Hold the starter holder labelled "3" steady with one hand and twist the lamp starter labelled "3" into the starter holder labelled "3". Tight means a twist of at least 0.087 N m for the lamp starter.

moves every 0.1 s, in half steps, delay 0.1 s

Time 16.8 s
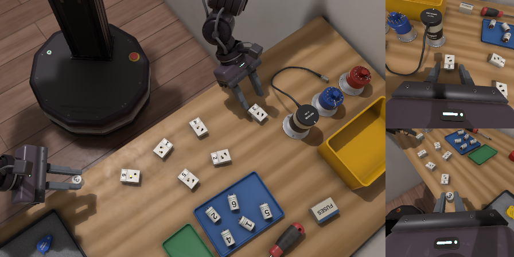C571 R454700286574567506508500400019e359628347 L557711341550568447427500432046e540601423

hold
L507516495
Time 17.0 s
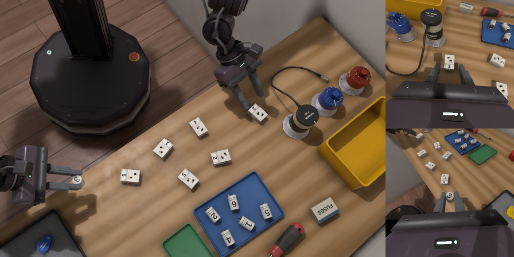C571 R454700286574567506508500400019e359628347 L557711341550568447427500432046e540601423

L514534488498500502500
L517536484
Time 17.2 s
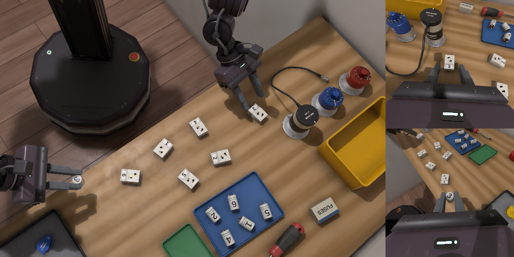C571 R454700286574567506508500400019e359628347 L558714340550568447427500432046e542605422

L514526486500500500460
L507514493500500500460
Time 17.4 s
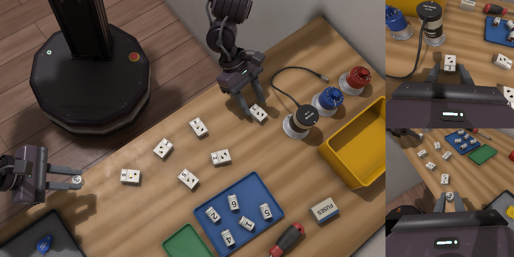C571 R454700286574567506508500400019e359628347 L560718338550568446427499432046e543608421

L502504498500500500460
hold
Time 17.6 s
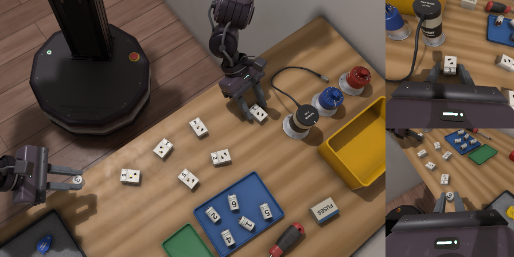C571 R454700286574567506508500400019e359628347 L561720338549568446427499432046e543609421

hold
hold
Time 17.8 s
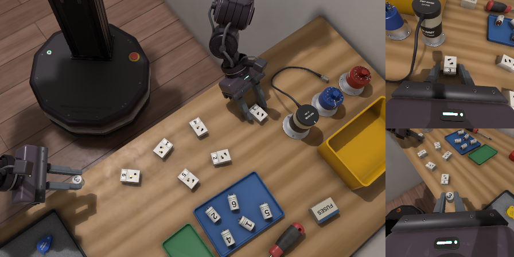C571 R454700286574567506508500400019e359628347 L561720338549569446427499432044e543609421

L498498502500500500464
hold
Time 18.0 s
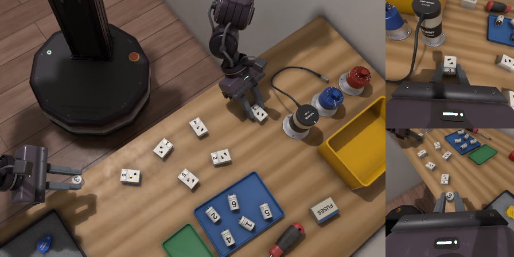C571 R454700286574567506508500400019e359628347 L561720337549569446427499432030e543609421

hold
L498470502
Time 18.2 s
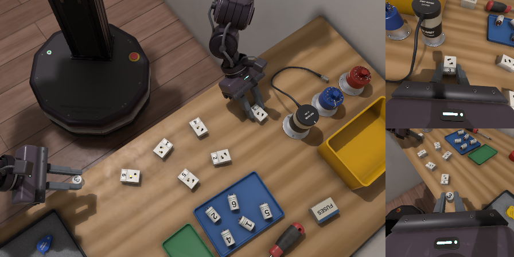C571 R454700286574567506508500400019e359628347 L561720337549569446427499432030e543609421

L492444499501504504500
L471442489505516519500
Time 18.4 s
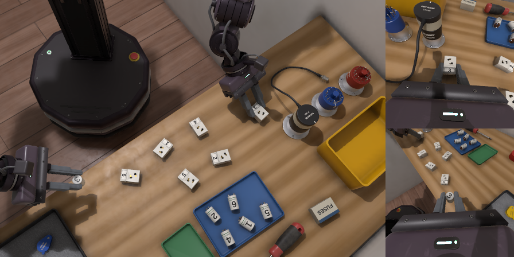C571 R454700286574567506508500400019e359628347 L560714337548569446426499433030e542604422

L445454479507530533500
L418466467506540537500
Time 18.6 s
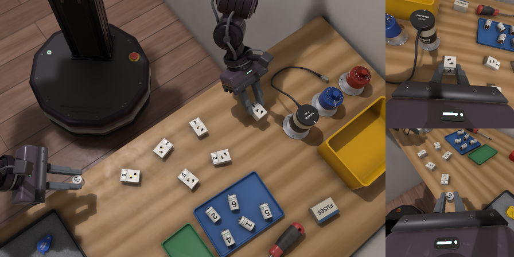C571 R454700286574567506508500400019e359628347 L554709335533576444420491441030e539598425

L400476454505546535500
L391486449499548530500
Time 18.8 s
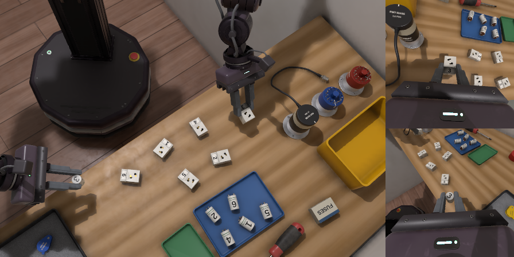C571 R454699286574567506508500400019e359628347 L546707331517579442414483451030e539597426

L385490446496548524500
L383492445493548519500
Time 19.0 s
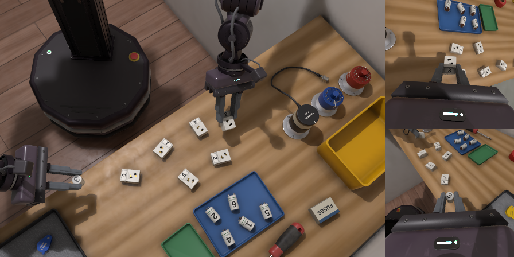C571 R454700286574567506508500400019e360628347 L531705323494580440408471472030e541602424

L385496448492548515500
L385498448490548513500
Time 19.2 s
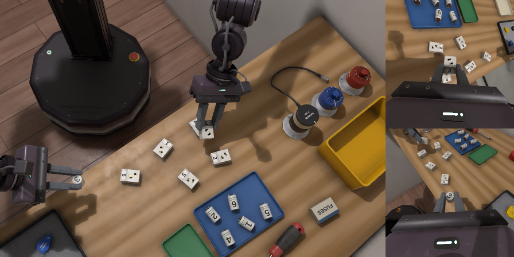C571 R454700286574567506508500400019e359628347 L518705317478577440407465490030e543608421

L389498448488548510500
L390500451487550508500
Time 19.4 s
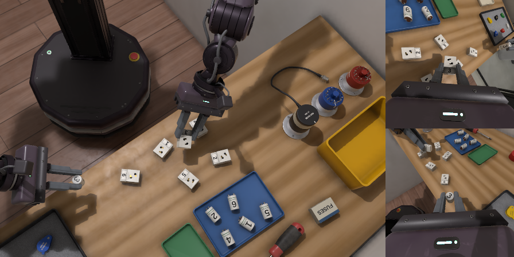C571 R454700286574567506508500400019e359627347 L506705311463573443408462510030e546620418

L394502453485550504500
L394502453482552501500e477664442
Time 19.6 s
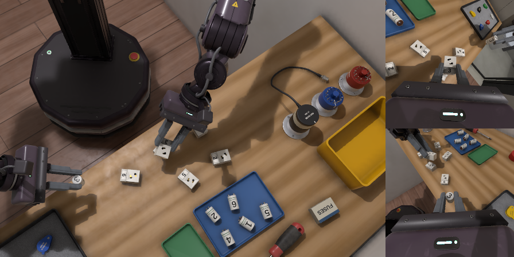C571 R454700286574567506508500400019e359627347 L494706305451569447413461529030e546638414

L390504453480558499500
L390506451476564496500
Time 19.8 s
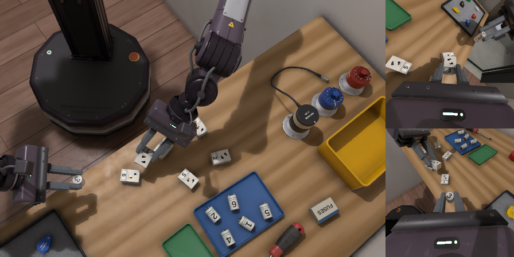C571 R455700286574567506508500400019e359628347 L482707299440565454421464550030e542653405

L400512454473570492500
R497498504 L421514459468572485500
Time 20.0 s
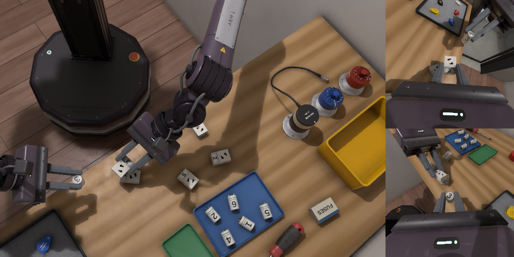C571 R454700286574567506508500400019e359628347 L471708294431563464437472573030e535660392

R501500504 L444514467466570483500
R515510506500500502500 L465524476471562481500
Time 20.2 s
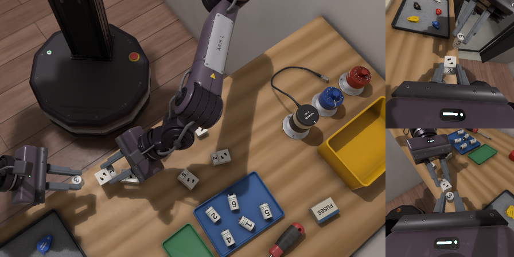C571 R454700286574567506508500400019e359628347 L465710290427564476459486590030e528660380

R527522506 L478534484474552482500e448468419
R527530506499498504500 L489534492484530487500e469474453
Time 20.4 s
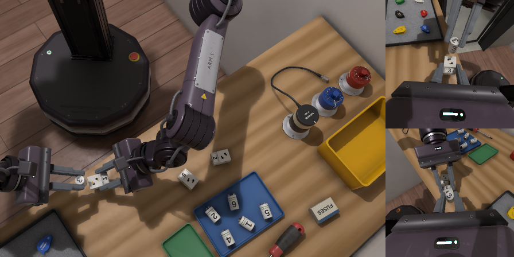C571 R457702286574567506508501400019e363629347 L462714288427567485478497597030e523656372

R521530505 L498528498e485492481
R511522506 L499518504
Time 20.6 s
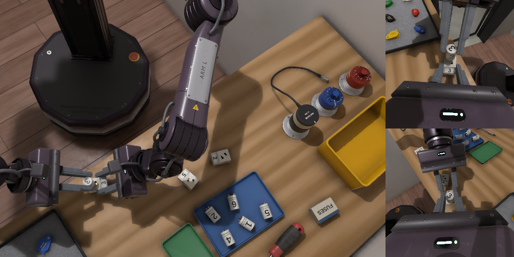C571 R460706286573568507509501400019e367632347 L462718287428568486481500598030e521655370

R501518504 L497510504
R496510501
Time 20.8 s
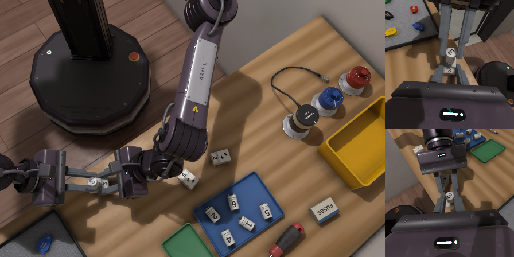C571 R461708286573568506509500400019e368633347 L462719287428568486481500598030e521656370

hold
hold
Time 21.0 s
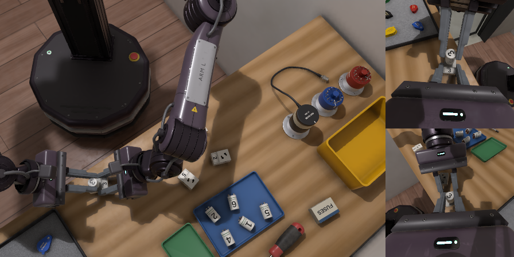C571 R461709286573568507509500400019e368634347 L462719287428568486481500598030e521656370

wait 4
R497496504
hold
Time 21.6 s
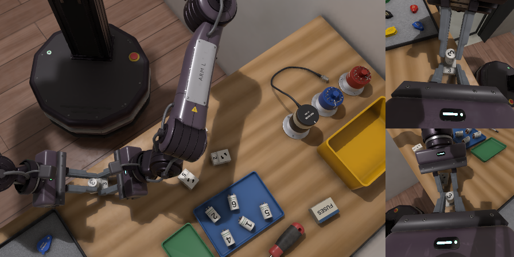C571 R461709286573568507509500400019e368634347 L462719287428568486481500598030e521656370

hold
hold
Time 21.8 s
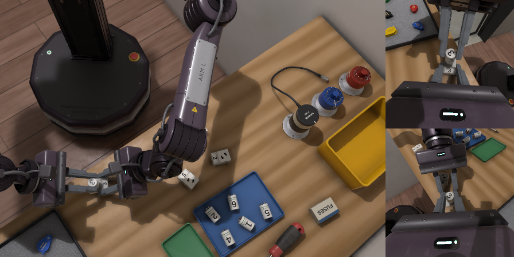C571 R461709286573568507509500400019e368634347 L462719287428568486481500598030e521656370

R495498505
R495500505498500498500
R495502505
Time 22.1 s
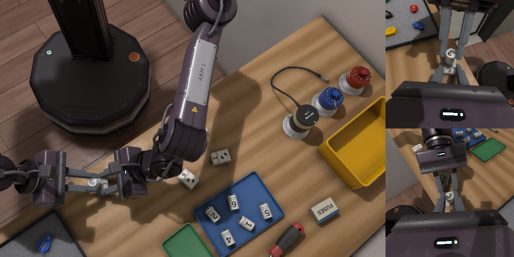C571 R460709286573568506508500400019e367634347 L462719287428568486481500598030e521656370

R497506506
R497506504
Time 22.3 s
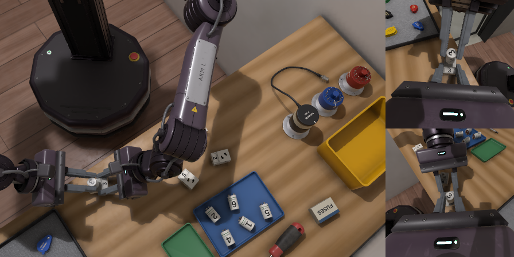C571 R460709287573568506509500400019e367634347 L462719287428568486481500598030e521656370

R497506504
hold
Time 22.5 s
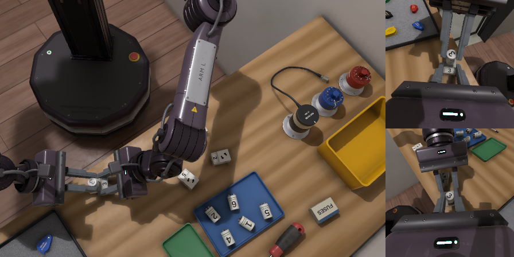C571 R460710287573568506509500400019e367635347 L462719287428568486481500598030e521656370

hold
R497498504
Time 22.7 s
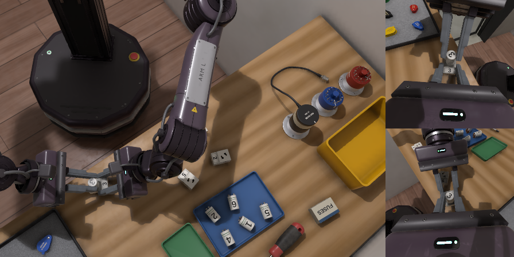C571 R460711287573568506509499400019e367635347 L462719287428568486481500598030e521656370

hold
R497498504500504500505
R498500502500518500500
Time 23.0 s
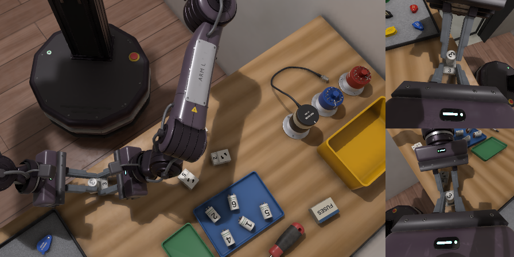C571 R460711287573568506508499400019e367635347 L462719287428568486481500598030e521656370

R498498502500534500500
R496498501500546500500e462486496 L497496504
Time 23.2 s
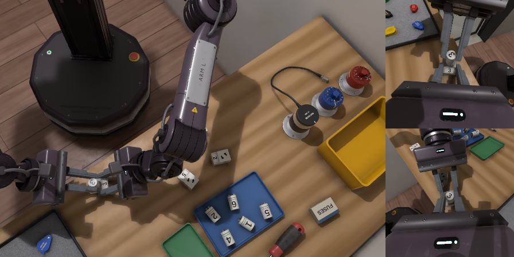C571 R461711286574568499499499400019e362633347 L462720287428568486481500598030e521656370

R496498501500552500500
R496498501500556500500
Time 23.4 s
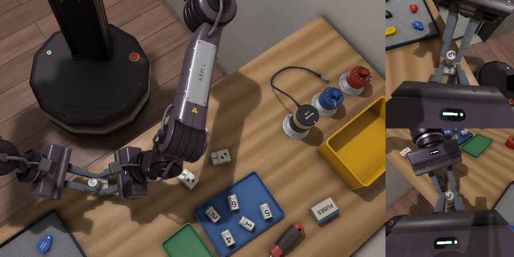C571 R460711286572567485480499402020e358631347 L462719287428568486481500598030e521656370

R496498501500556500500
R496500501500554500500
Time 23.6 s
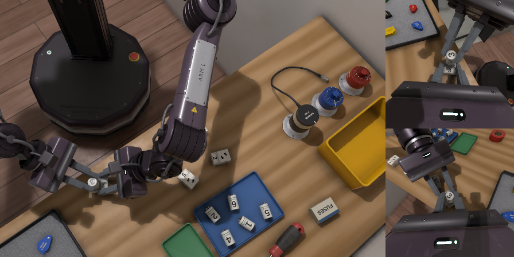C571 R460710286567567469459499409020e356631347 L462719287428568487482500598030e521656370

R496500501500552500500
R496498501500546500500
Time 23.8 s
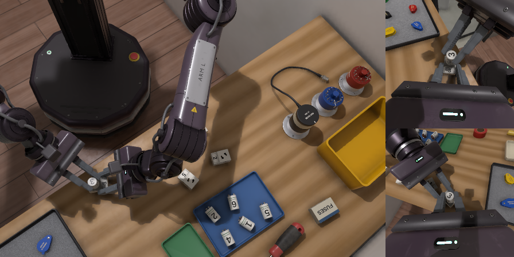C571 R460711286559567456441499419020e357632347 L462719287428568487482500598030e521656370

R496498501500534500500
R498496502500520500505
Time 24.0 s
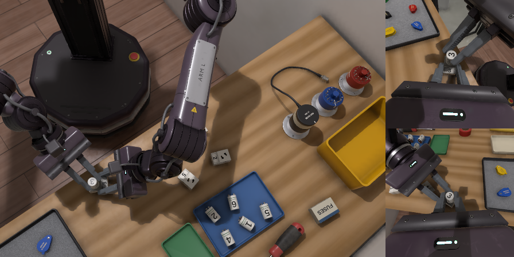C571 R460711286553567448431499428020e358632347 L462719287428568487482500598030e521656370

R498494502
hold
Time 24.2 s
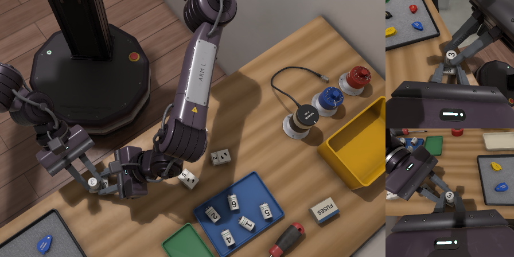C571 R460710286548567444425499434019e359633347 L462719287428568486482500598030e521656370

hold
hold
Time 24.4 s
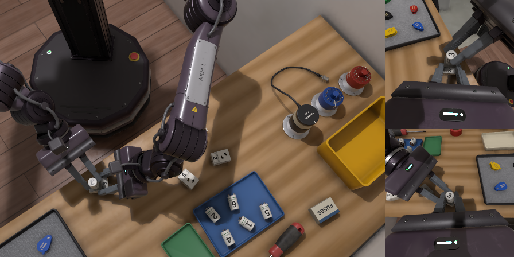C571 R460710286548567444425499434019e359633347 L462719287428568486481500598030e521656370

hold
R498498502
R498500502500500500513 L498500502500500500513
hold
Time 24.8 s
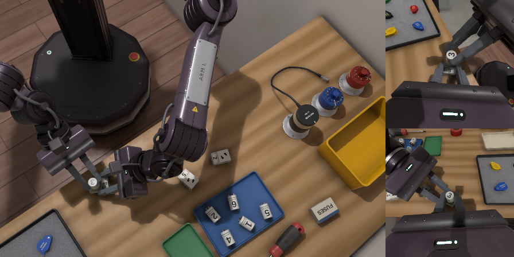C571 R460711286548568444425499434019e359633347 L462719287428568486481500598030e521656370

hold
R497498504 L497498504
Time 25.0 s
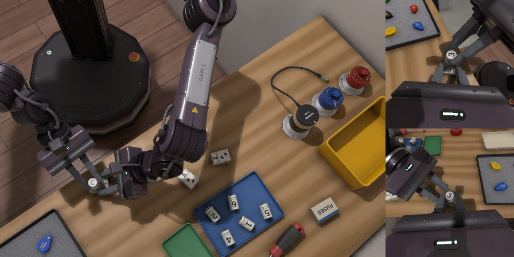C571 R460711286548568444425499434026e359633347 L462719287428568486481500598030e521656370

hold
hold
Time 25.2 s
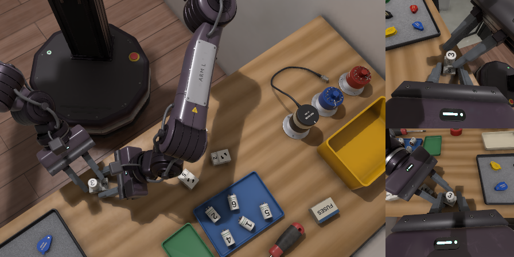C571 R460711286548568444425499434032e359633347 L462719287428568486481500598043e521656370

R495496503 L499494504
R490482513 L511480506
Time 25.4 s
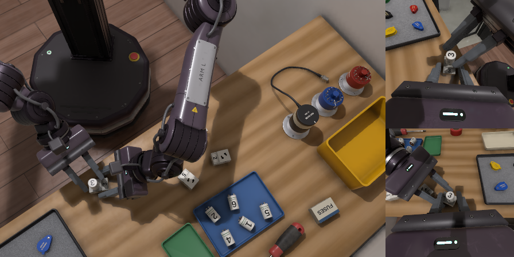C571 R460711286548568444425499434032e359633347 L462719287428568486481500598043e521656370

R480464523 L525462508
R470442536 L539440510e519466505
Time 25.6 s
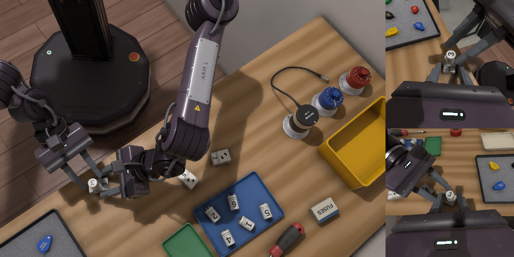C571 R458707288548568444425499434032e356631347 L465715287428568486481500598043e523654371

R465426543 L548428514e525454510
R465432541 L547430513e523452510
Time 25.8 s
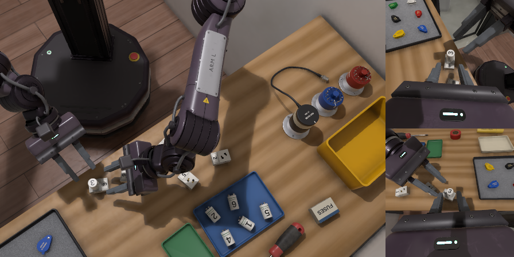C571 R454699293548567444425499434032e350626347 L471707288428568486481501598043e527649373

R473446532 L537444512e515458506
R485468518 L519468507e506472499
